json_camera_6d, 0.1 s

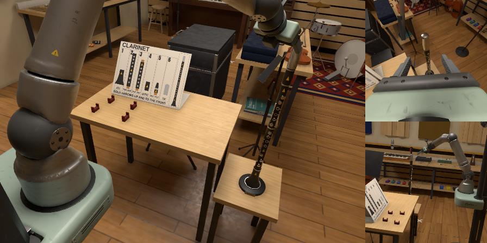R 308 -233 754, 55 17 82, 69 46 -56, 80. Base. Camera 1467, 6 -81 -58
{"arm": {"position": [0.308, -0.233, 0.754], "rotation": [0.471, -0.873, -0.128, 0.692, 0.456, -0.559], "gripper": 0.080}, "base": [0.000, 0.000, 0.000]}

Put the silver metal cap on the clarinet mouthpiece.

{"done": true}
